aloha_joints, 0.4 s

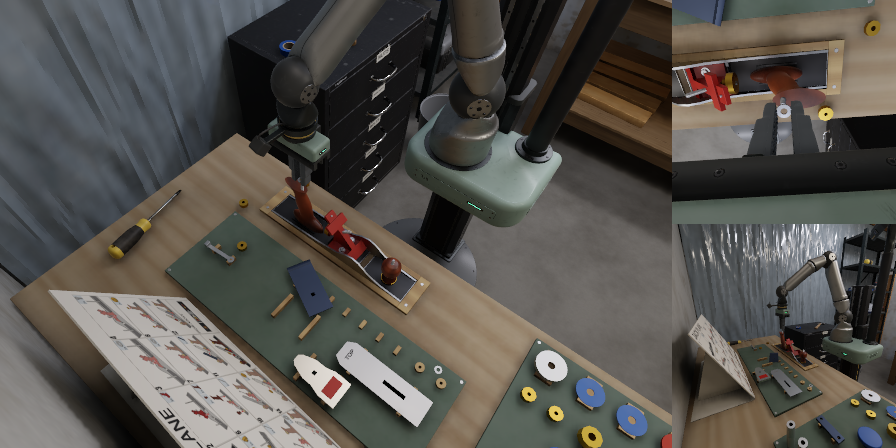R joints 56 15 37 117 -11 52 -13, 426 -168 974, 0 0 -100, 0 -100 0, 13. Torso joints 482. Base. Camera 846 237 1639, -46 -34 -82, -62 78 3
[0.981, 0.260, 0.647, 2.041, -0.198, 0.900, -0.225, 0.12, 0.482, 0.000, 0.000, 0.000]

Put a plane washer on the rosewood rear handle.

[0.974, 0.269, 0.642, 2.047, -0.208, 0.888, -0.216, 0.09, 0.482, 0.000, 0.000, 0.000]
